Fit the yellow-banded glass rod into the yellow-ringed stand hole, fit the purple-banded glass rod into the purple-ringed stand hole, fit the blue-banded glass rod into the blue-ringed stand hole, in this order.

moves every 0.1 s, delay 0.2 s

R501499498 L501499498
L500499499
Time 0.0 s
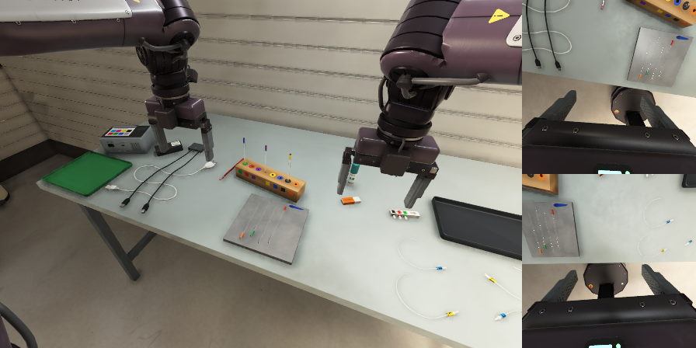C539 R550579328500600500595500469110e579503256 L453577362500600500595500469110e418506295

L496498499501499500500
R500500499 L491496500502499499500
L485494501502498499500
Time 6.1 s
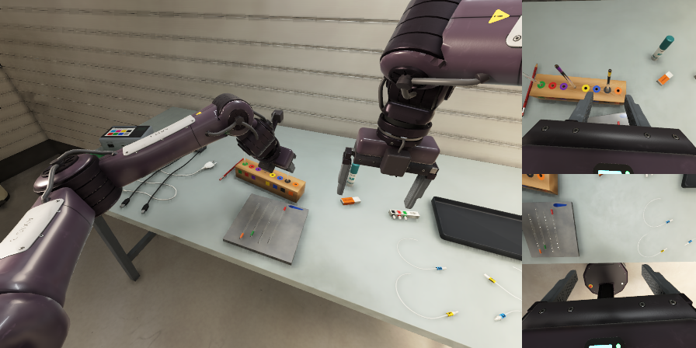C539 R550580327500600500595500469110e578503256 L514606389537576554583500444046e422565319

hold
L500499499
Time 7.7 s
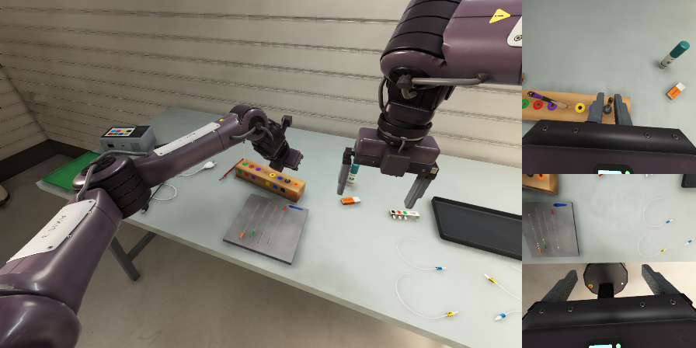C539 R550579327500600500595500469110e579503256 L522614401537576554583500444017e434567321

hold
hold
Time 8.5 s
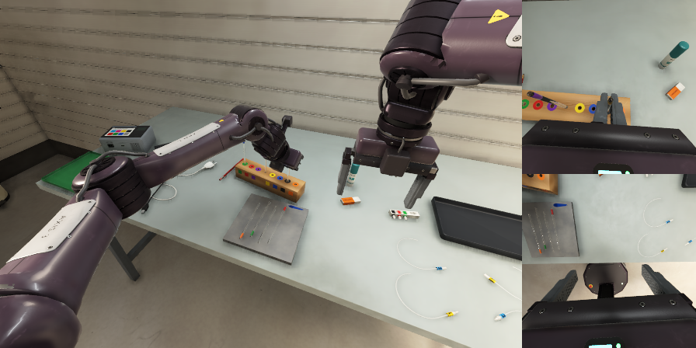C539 R550580327500600500595500469110e578503256 L522614401537575554583500444005e433567321

hold
hold
hold
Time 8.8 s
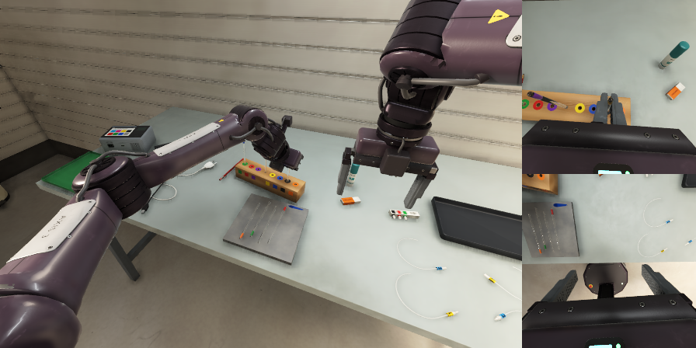C539 R550580327500600500595500469110e578503256 L522614401537575554583500444005e434567321

hold
L500489498
L500478498
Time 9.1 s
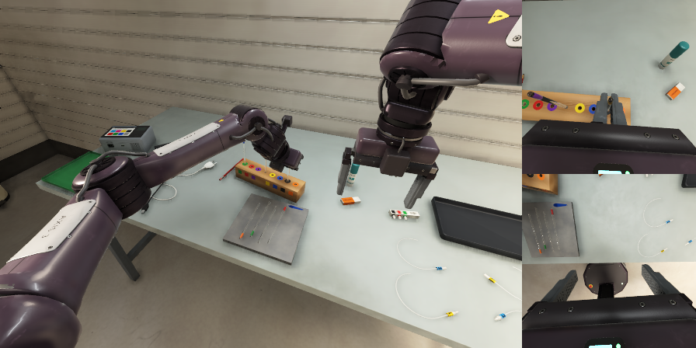C539 R550580327500600500595500469110e578503256 L522614401537575554583500444005e434567321

L500469499
L499467499
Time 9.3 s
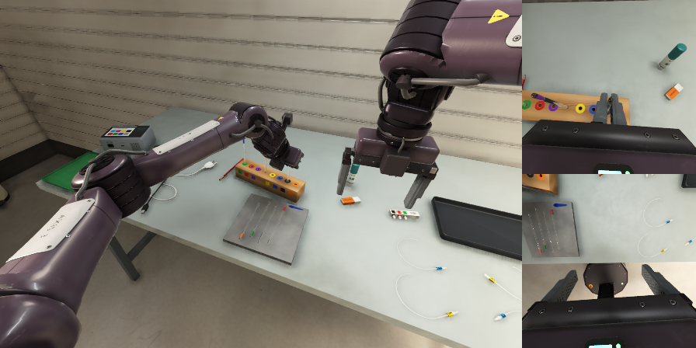C539 R550580327500600500595500469110e578503256 L522611401537575554583500444005e434567321

L493474504e502485502
L484486509
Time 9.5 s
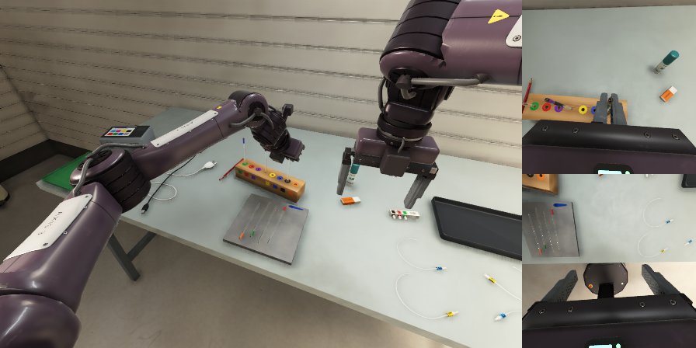C539 R550580327500600500595500469110e578503256 L522604401537575554583500444005e434564322

L477494514
L475498515
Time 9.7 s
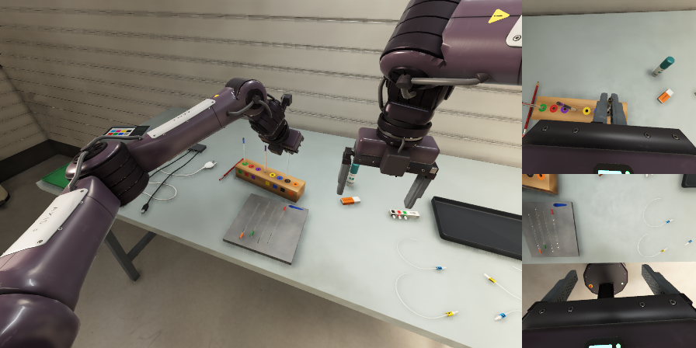C539 R550579327500600500595500469110e578503256 L519599402537575554583500444005e434561322

L479499512
L487499507
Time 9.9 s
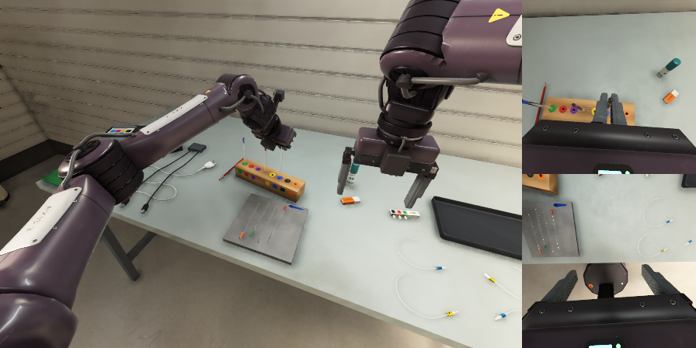C539 R550579327500600500595500469110e578503256 L514598406537576554583500444005e432559322

hold
L499499499
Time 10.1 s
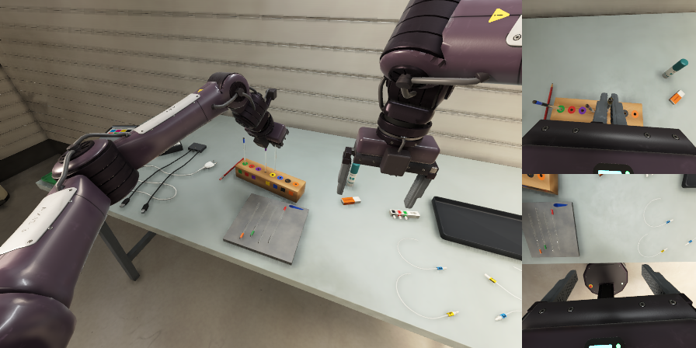C539 R550579327500600500595500469110e579503256 L510598408537575554583500444005e431559321

hold
hold
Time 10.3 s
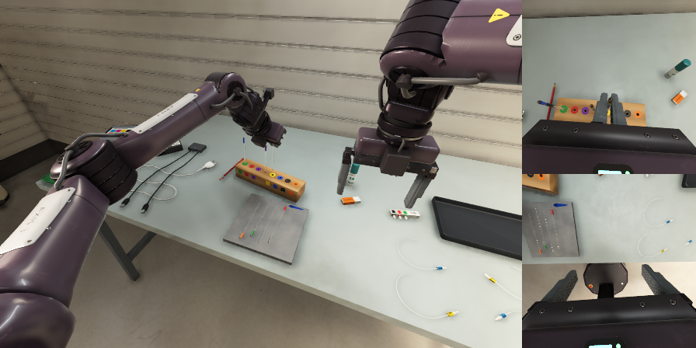C539 R550579327500600500595500469110e578503256 L509598409537575554583500444005e430559321

L501509498
L501517498
L501516499
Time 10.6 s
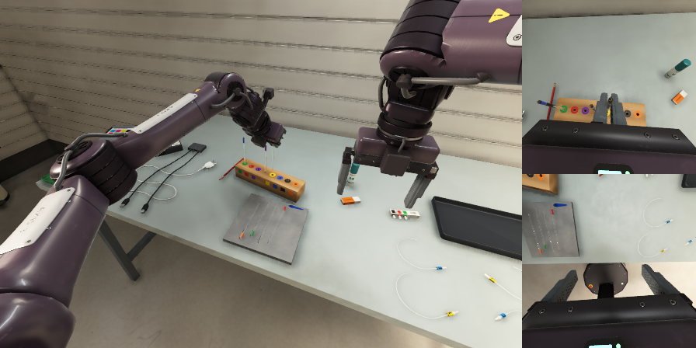C539 R550579327500600500595500469110e578503256 L509598409537575554583500444005e430559321

L500510499
L500505498
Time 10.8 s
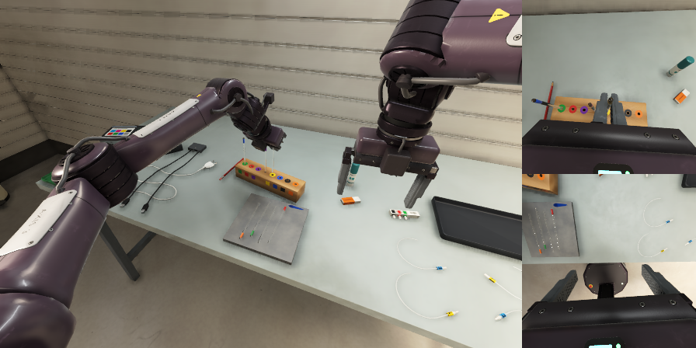C539 R550579327500600500595500469110e578503256 L509602409537576554583500444005e429561321

L500500498
hold
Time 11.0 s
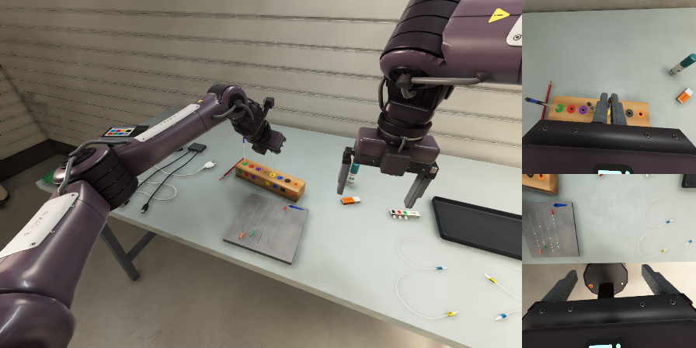C539 R550579327500600500595500469110e578503256 L509605409537576554583500444005e429563321

hold
hold
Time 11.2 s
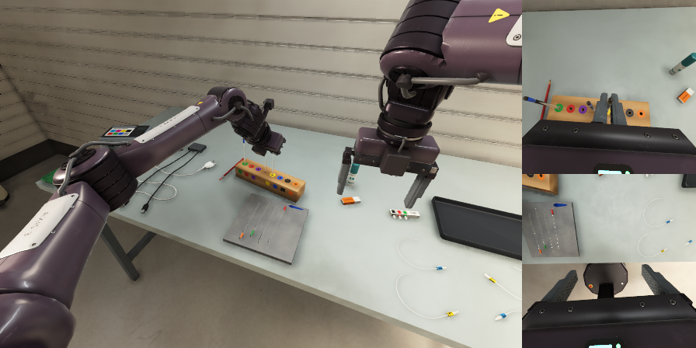C539 R550579327500600500595500469110e578503256 L509606409537575554583500444005e429563321

hold
L500510499
L500521499
L500522499
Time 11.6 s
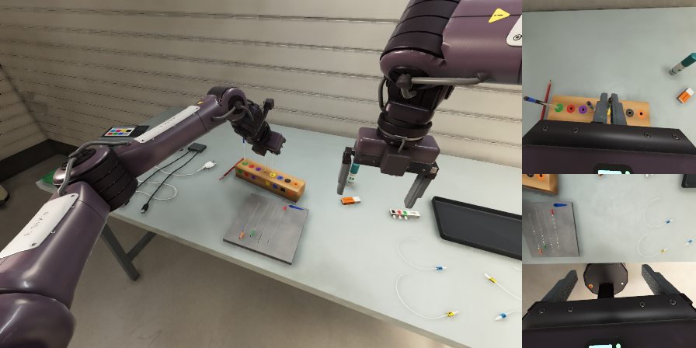C539 R550579327500600500595500469110e578503256 L509605409537575554583500444005e429563321

L500514498
L500507498
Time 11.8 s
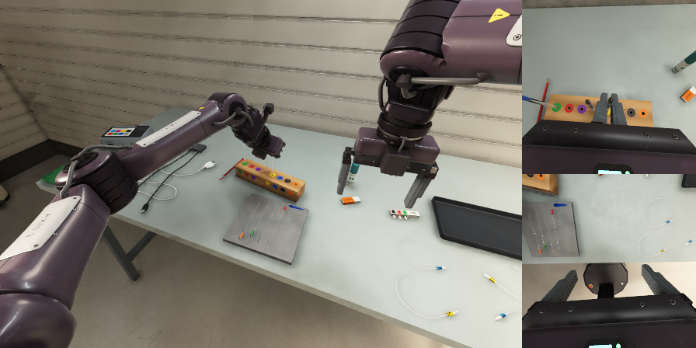C539 R550579327500600500595500469110e578503256 L509610409537576554583500444005e429565321

hold
hold
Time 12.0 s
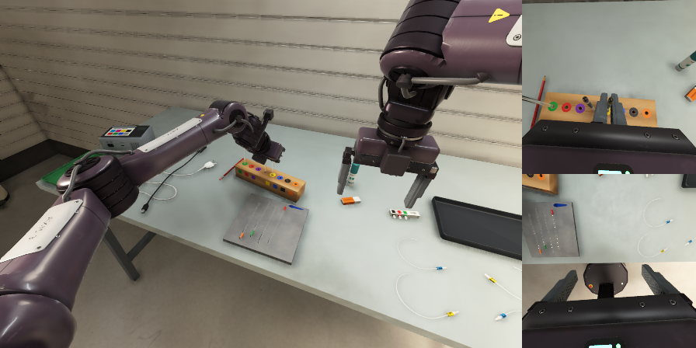C539 R550579327500600500595500469110e578503256 L509614409537576554583500444005e428567320

hold
L500501498500500500512
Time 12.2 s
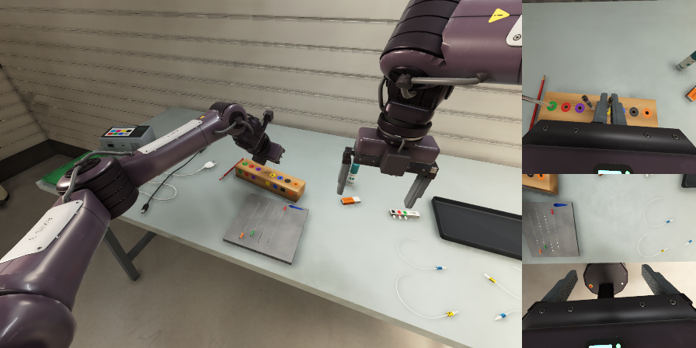C539 R550579327500600500595500469110e578503256 L509614409537575555583500444005e428567321

hold
hold
hold
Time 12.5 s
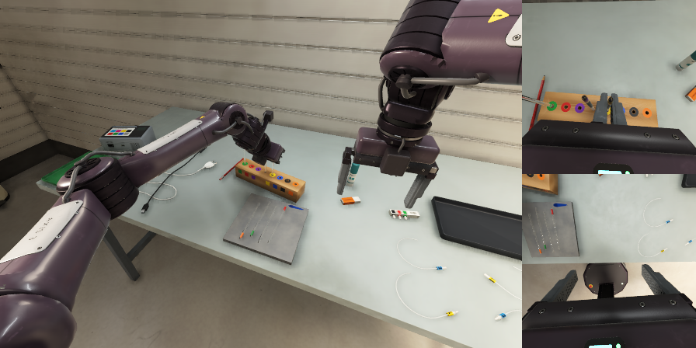C539 R550579328500600500595500469110e578503256 L509614409537575555583500444005e428567321

hold
hold
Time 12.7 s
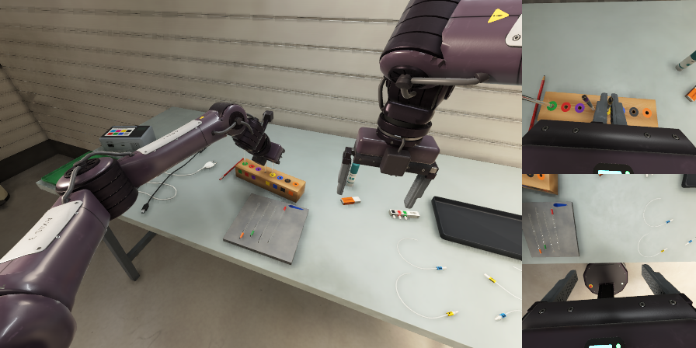C539 R550579328500600500595500469110e578503256 L509614409537575555583500444005e428567321

L500497497
L495493490
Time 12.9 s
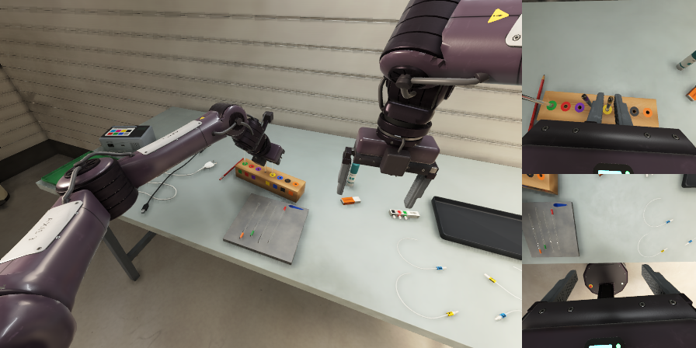C539 R550579327500600500595500469110e578503256 L509615409537575554583500444017e428567320

L490488484e486495497
L489488482
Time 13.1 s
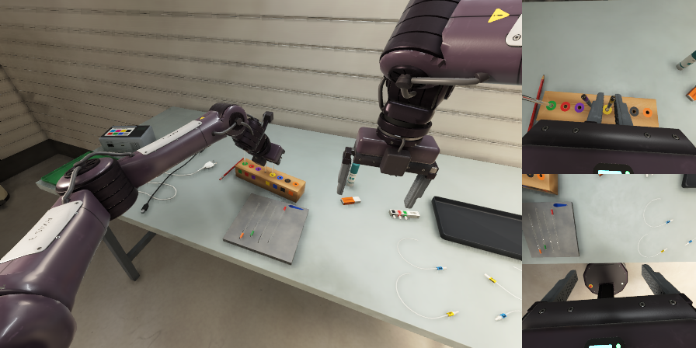C539 R550579327500600500595500469110e578503256 L509615409537575554583500444017e428567320

L489489484
L485489488
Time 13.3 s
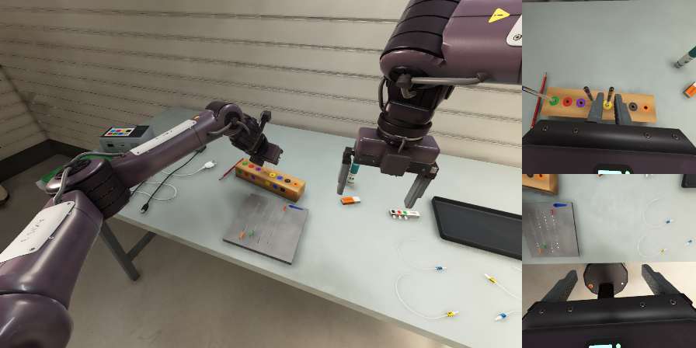C539 R550579327500600500595500469110e578503256 L507612405537575555583500444017e424567319

L481489494
L483494502
